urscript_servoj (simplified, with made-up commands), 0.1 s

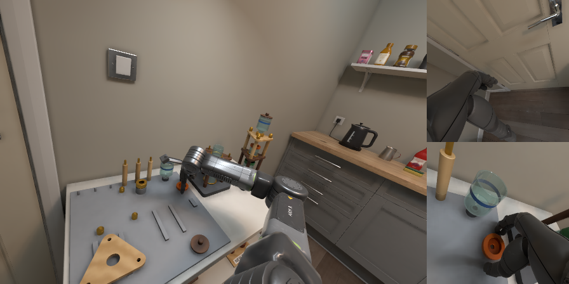R joints -49 79 63 106 50 -76 70, 412 -622 29, 0 0 -100, 50 -87 0, 67, tips 15 6 124, 24 87 125, 6 87 126, -9 40 66, -22 39 60. L joints 123 16 -53 77 64 -115 50, 568 79 382, 0 0 -100, -100 0 0, 96, tips 15 12 123, 21 -106 124, 4 -106 125, -13 -107 122, -28 -104 102. Torso joints 130. Base. Head -68 17. Camera 161 -89 498, 27 -89 -37, -90 -37 23
right: servoj([-0.8571, 1.3707, 1.1066, 1.8524, 0.8794, -1.3349, 1.2158])
right: rq_move(78)
right: set_thumb([0.015, 0.006, 0.124])
right: set_index([0.024, 0.087, 0.125])
right: set_middle([0.006, 0.087, 0.126])
right: set_ring([-0.009, 0.040, 0.066])
right: set_little([-0.022, 0.039, 0.060])
left: servoj([2.1509, 0.2797, -0.9333, 1.3511, 1.1155, -2.0023, 0.8699])
left: rq_move(0)
left: set_thumb([0.015, 0.012, 0.123])
left: set_index([0.021, -0.106, 0.124])
left: set_middle([0.004, -0.106, 0.125])
left: set_ring([-0.013, -0.107, 0.122])
left: set_little([-0.028, -0.104, 0.102])
set_torso([0.130])
set_base([0.000, 0.000, 0.0000])
set_head([-1.1891, 0.2975])

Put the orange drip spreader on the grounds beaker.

right: servoj([-0.8589, 1.3729, 1.0990, 1.8494, 0.8782, -1.3277, 1.2205])
right: set_thumb([0.015, 0.007, 0.124])
right: set_little([-0.021, 0.039, 0.060])
set_base([0.000, 0.000, 0.0001])
set_head([-1.1863, 0.2977])
